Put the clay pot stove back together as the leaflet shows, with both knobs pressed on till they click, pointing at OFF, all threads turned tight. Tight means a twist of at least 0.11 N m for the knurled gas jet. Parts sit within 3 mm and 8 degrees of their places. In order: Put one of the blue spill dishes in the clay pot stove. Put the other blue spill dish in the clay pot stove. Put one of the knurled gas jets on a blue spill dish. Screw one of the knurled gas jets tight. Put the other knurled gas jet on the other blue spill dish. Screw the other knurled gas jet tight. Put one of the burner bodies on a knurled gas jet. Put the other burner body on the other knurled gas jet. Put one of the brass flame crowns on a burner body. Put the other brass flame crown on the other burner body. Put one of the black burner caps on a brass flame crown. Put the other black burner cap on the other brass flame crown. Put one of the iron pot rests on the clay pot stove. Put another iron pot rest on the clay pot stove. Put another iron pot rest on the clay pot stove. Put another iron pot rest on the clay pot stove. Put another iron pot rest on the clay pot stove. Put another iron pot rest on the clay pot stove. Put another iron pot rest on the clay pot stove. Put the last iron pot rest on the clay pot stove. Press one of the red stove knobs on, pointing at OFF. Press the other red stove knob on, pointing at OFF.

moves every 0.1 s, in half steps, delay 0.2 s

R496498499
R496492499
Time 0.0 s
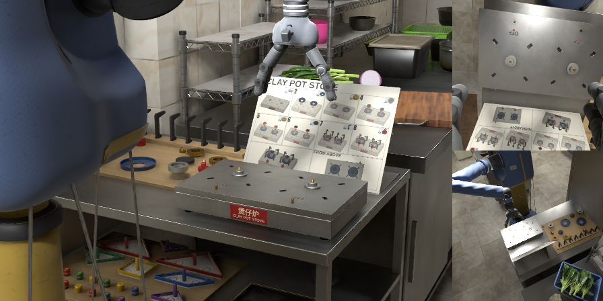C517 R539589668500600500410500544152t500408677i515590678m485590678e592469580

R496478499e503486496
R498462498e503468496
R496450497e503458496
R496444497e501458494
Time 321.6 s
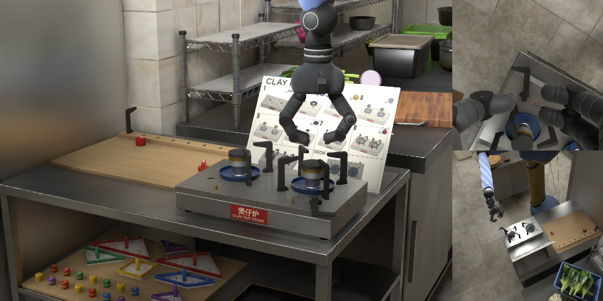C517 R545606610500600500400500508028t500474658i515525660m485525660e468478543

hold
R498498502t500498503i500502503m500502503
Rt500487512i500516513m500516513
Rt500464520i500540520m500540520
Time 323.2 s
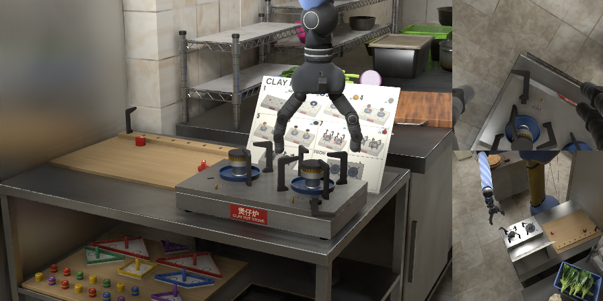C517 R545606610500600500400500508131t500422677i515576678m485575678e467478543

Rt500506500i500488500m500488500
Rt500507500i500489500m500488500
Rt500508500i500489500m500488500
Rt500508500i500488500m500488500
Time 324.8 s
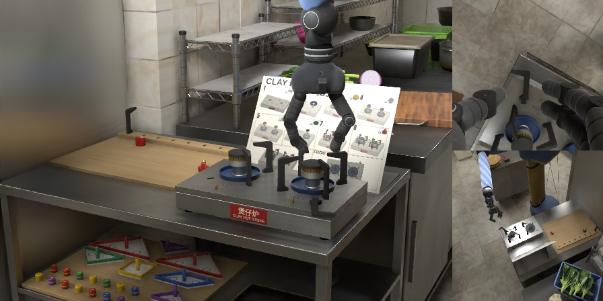C517 R545606610500600500400500508041t500464677i515528678m485528678e467478543

Rt500503499i500498499m500499499
Rt500509498i500496499m500495499
Rt500512497i500493498m500493498
Rt500498501i500502501m500502501
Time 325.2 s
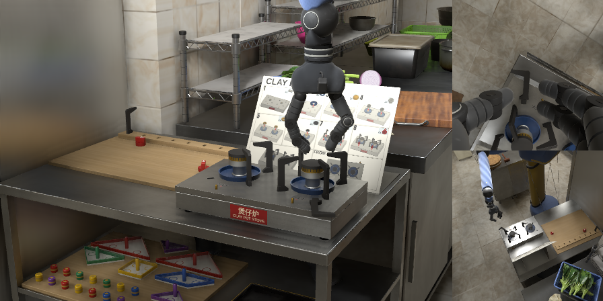C517 R545606610500600500400500508028t500472675i515523677m485524677e467478543

Rt500496503i500505502m500505502
Rt500493503i500507502
hold
hold
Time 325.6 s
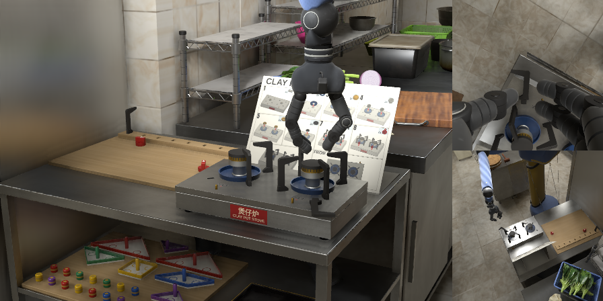C517 R545606610500600500400500508029t500473676i515524678m485524678e467478543

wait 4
R498498500502502500500
R500498498504506503500
R501498496506508503500
R503500496508508503500
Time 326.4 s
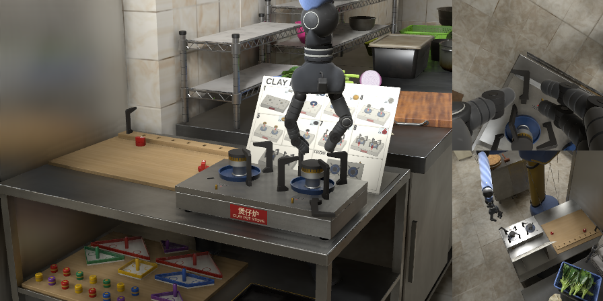C517 R545606610499600501401499510032t500472677i515527678m485526678e467479543

R503500494508510503500
R503500492510512504500e501524496
R503502492511514506500e501526496
R504502490513516508500e502528498
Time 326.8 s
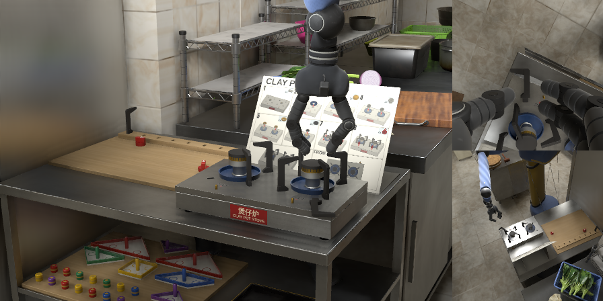C517 R546606609497600506401496516032t500472677i515527678m485526678e466481540

R506502491513518508500
R506504491515520508500
R504506490515520508500
R506506489517520509500
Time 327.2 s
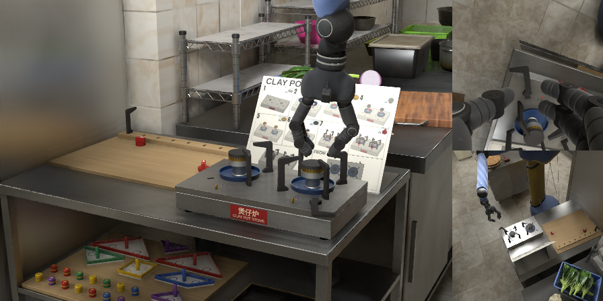C517 R548607607493598516405488528032t500472677i515527678m485526678e465486537

R506508489519522509500
R506510489519524511500
R504510488520524513500
R506512491522524514500
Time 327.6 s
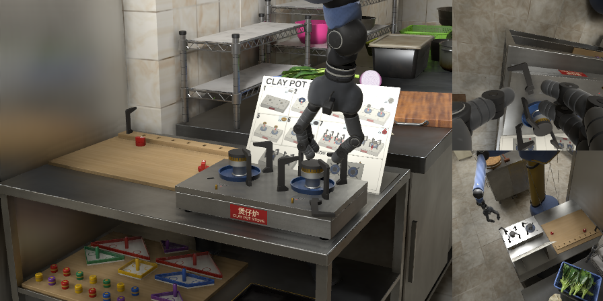C517 R549610605489595530411477541032t500472677i515527678m485526678e463492533

R504514488522524514500
R504514488522524514500
R502514486522524514500
R502518488522524516500
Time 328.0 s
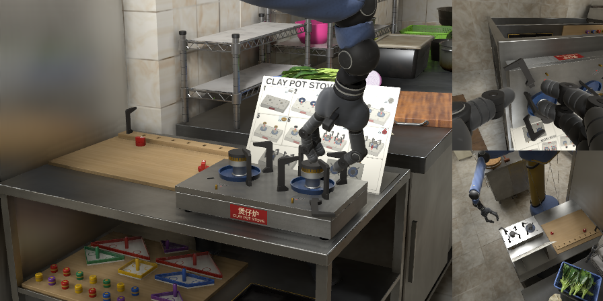C517 R551613603486587547423461550032t500472677i515527678m485526678e460502529

R500520490524524516500
R500520490524524516500e497552504
R500522490524522516500
R498522489524522516500
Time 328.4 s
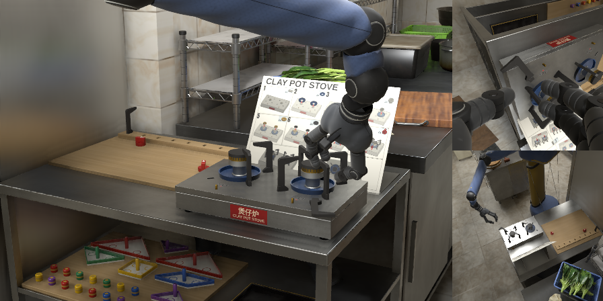C517 R552618600487574566441441555032t500472677i515527678m485526678e457513526

R496524489524522516500
R496524489524520516500
R496526489524520516500e501552520
R495526491522518516500e501548522
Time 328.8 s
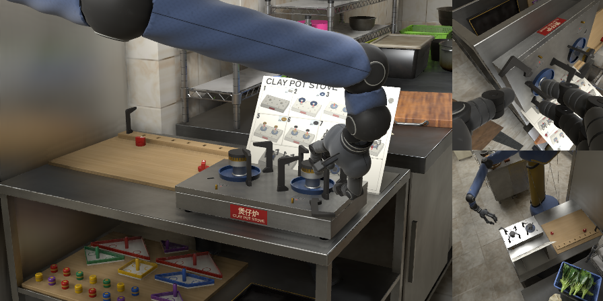C517 R552622598490562578456427552032t500472677i515527678m485526678e453526525

R493526491522518516500e502550523
R493524491522518516500
R491524491520516513500
R489526492520514513500
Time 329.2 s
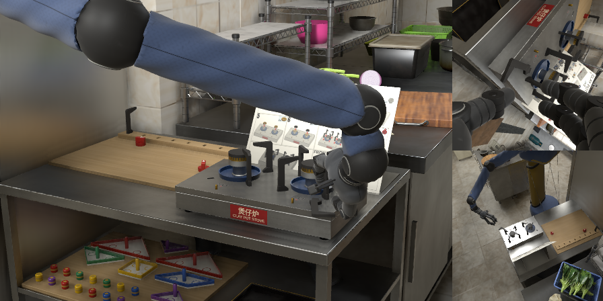C517 R552629595495544589474413542032t500472677i515527678m485526678e450536526

R489524494518512513500
R489522494516512513500
R488520496517512511500
R488520496515510510500
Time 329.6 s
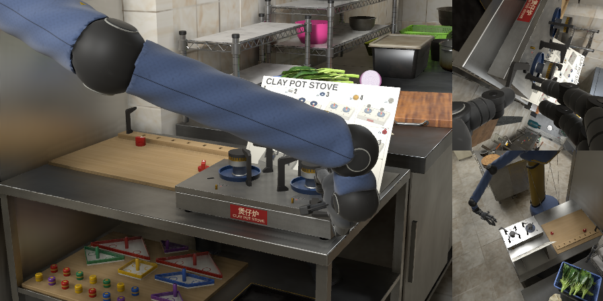C517 R551634593499533595485406532032t500472677i515527678m485526678e448546528

R488518496513508510500
R488516498513508508500
R488514500511508508500
R488510500509506506500
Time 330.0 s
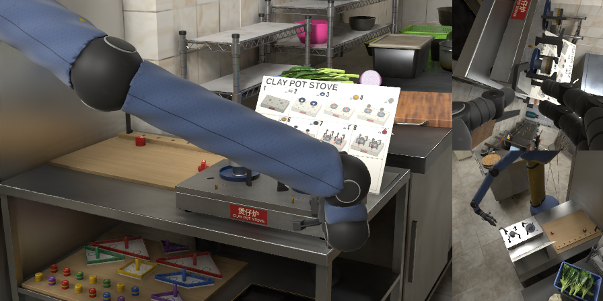C517 R549639591505521598495402521032t500472677i515527678m485526678e447553531

R490508500507504505500
R490508500505504505500
R493504503504502503500
R493502503504502501500
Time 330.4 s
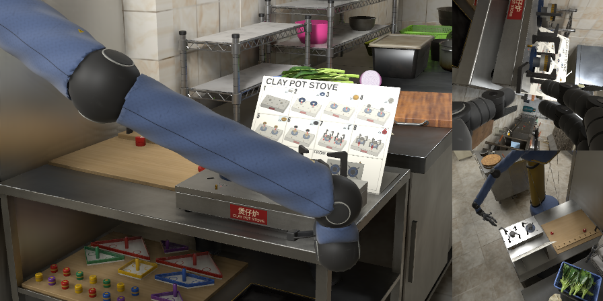C517 R548641591507516599500401516032t500472677i515527678m485526678e445557533

hold
hold
hold
hold
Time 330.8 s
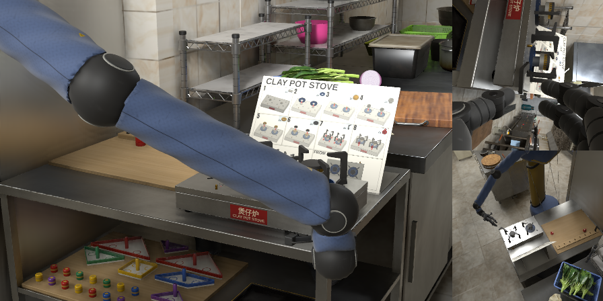C517 R548642591508514599501401514032t500472677i515527678m485526678e445558534

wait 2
R493494505
hold
R495496505
hold
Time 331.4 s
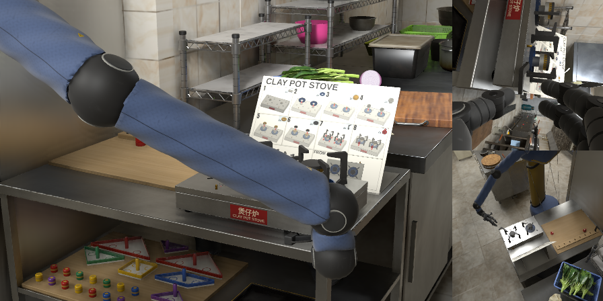C517 R548642591508514599501401514032t500472677i515527678m485526678e445558533

hold
R496502514
R494510523
R495514530
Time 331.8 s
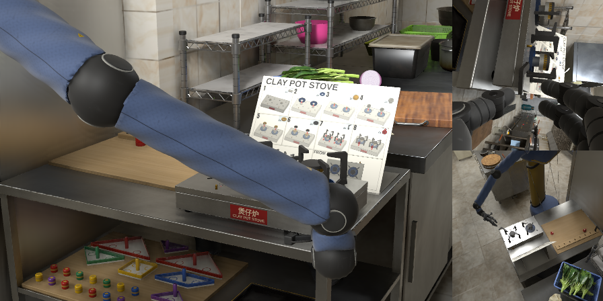C517 R548643592508514599501401514032t500472677i515527678m485526678e445558534

R495516530498500502500
R496512528
R497506520
R496500512
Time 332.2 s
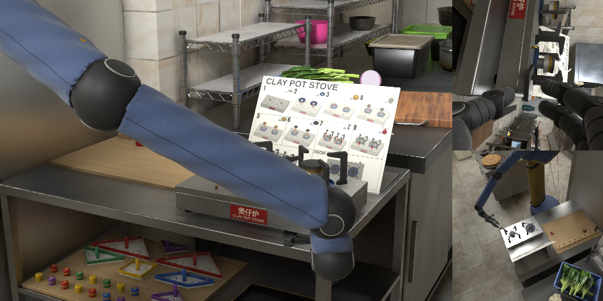C517 R548647597508514599501401514032t500472677i515527678m485526678e446561537

hold
hold
R495498517
R497500532
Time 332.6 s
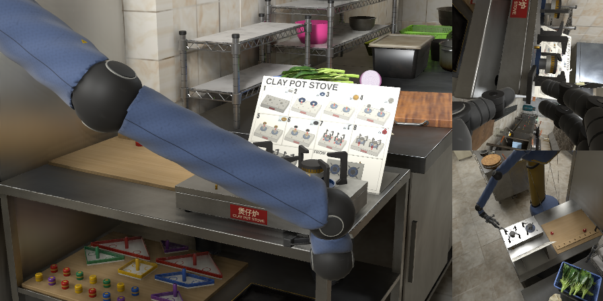C517 R548647599508514599501401514032t500472677i515527678m485526678e446561537

R498500540
R498498538
R497496534
R496496528
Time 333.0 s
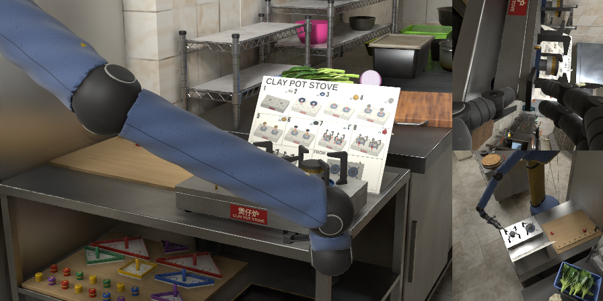C517 R548648606508514599501401514032t500472677i515527678m485526678e445563539

R495496517
R497496508
hold
Rt500505500i500496500m500495500
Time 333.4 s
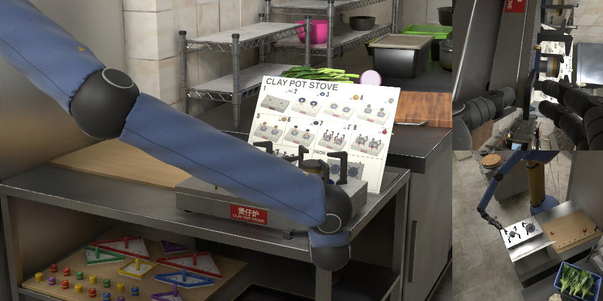C517 R549648609508514599501401514032t500472677i515527678m485526678e444565539

Ri500495500m500494500
Rt500505500i500495500
Rt500505500i500495500m500494500
Rt500505500i500495500m500494500
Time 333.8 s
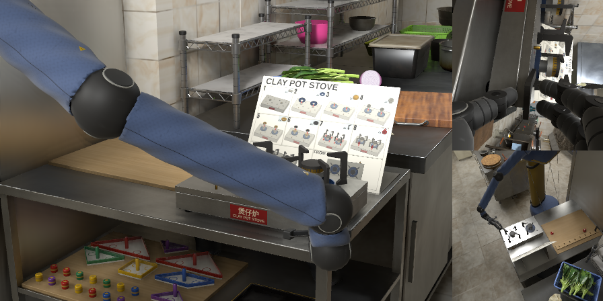C517 R549648609508514599501401514022t500477677i515522678m485521678e444565539

Rt500505500i500495500m500494500
Rt500505500i500495500m500494500
Rt500505500i500495500m500494500
Rt500505500i500495500m500494500
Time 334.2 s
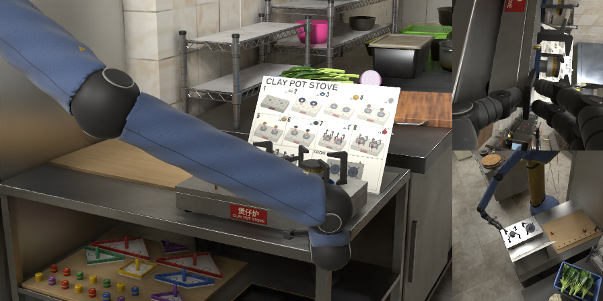C517 R549648609508514599501401514010t500483677i515516678m485514679e444565539

Rt500505500i500495500m500494500
Rt500501499i500499499m500498499
Rt500508496i500494497m500493496
Rt500516492i500488494m500487493
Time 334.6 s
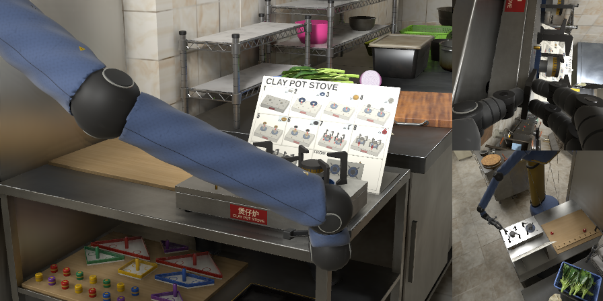C517 R549648609508514599501401514005t500485678i515514679m485512679e444565539

Rt500522489i500484493m500483492
Rt500521490
hold
hold
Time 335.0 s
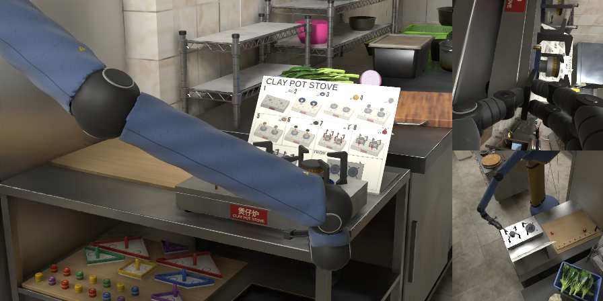C517 R549648609508514599501401514003t500486676i515513677m485511678e444565539

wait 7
R495478495
R494460487
R493446483
R492438485
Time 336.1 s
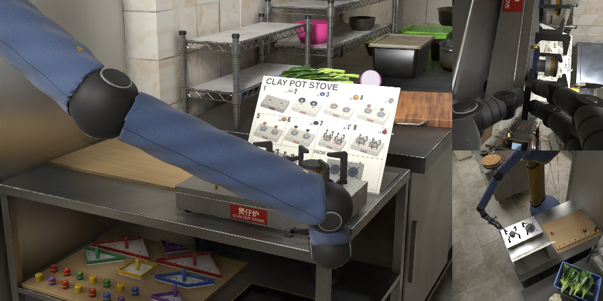C517 R549643607508515599501401515002t500488675i515513678m485511678e443564535

R494436489t500518491i500484493m500482491
R495436493
R494436497
R494436497
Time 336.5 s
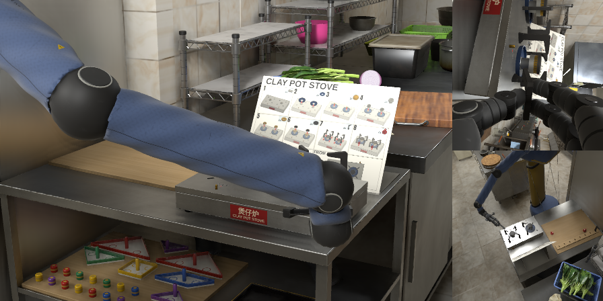C517 R548630603508515598501401515002t500488675i515513678m485511678e437561526

R495440495
R497444495
R496456497
R496470499
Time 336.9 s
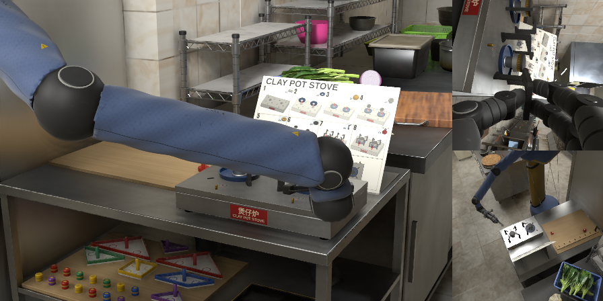C517 R548619602508515599502401515002t500488675i515513678m485511678e433560520

R496484501
R495492503
hold
hold
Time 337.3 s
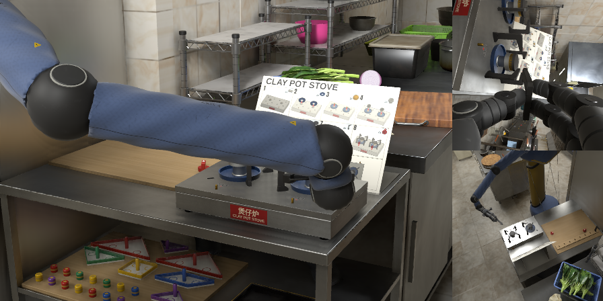C517 R548615601508515599502401515002t500488675i515513678m485511678e432559518

hold
R498494502
R500492500
R502488498498500498500
R505482497496498497500t500517492m500481491
R507478493494498499500
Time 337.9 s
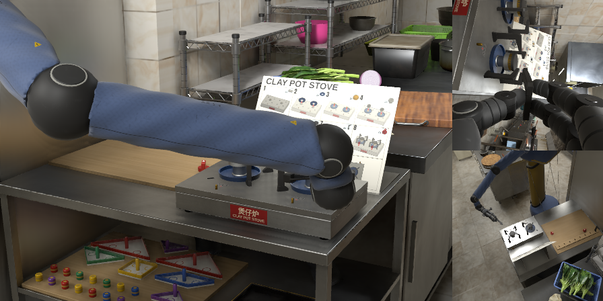C517 R548614601508515599501401515002t500488675i515513678m485511678e433558518

R511472492492498499500
R512468490492498497500
R514464490490498496500
R516462490488498496500
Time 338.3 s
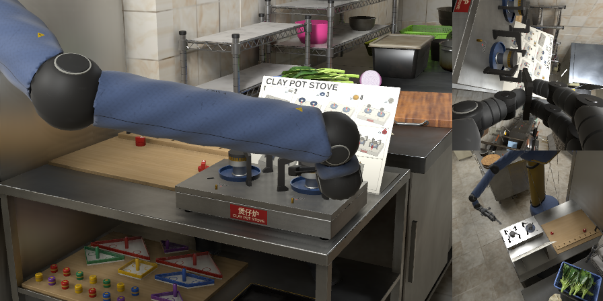C517 R551610599507519598500402519002t500488675i515513678m485511678e436552517

R517456493488498496500
R519454493486496496500
R519452493486496496500
R519452495487496494500
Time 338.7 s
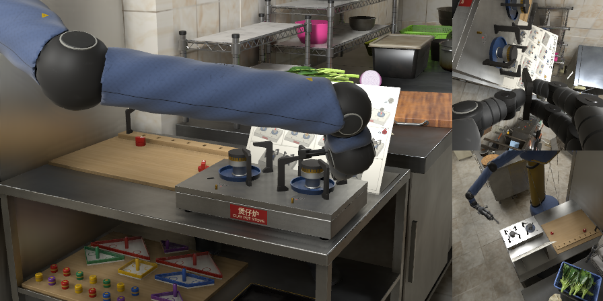C517 R556601596505529596496404529002t500488675i515513678m485511678e440542515

R519452497485496494500
R520448501483496493500
R518450503483496493500
R517448507483494493500
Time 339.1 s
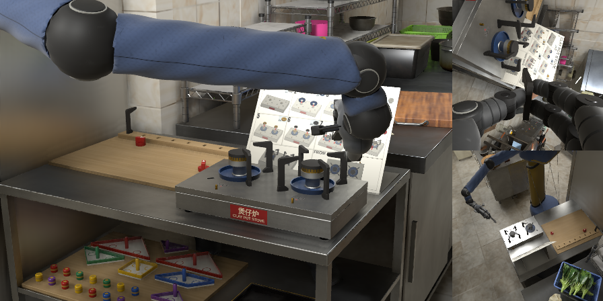C517 R561592594504540592491409540002t500488675i515513678m485511678e444529515

R517450511483494493500
R516452513483494493500
R514454514483494493500
R514456516483494493500
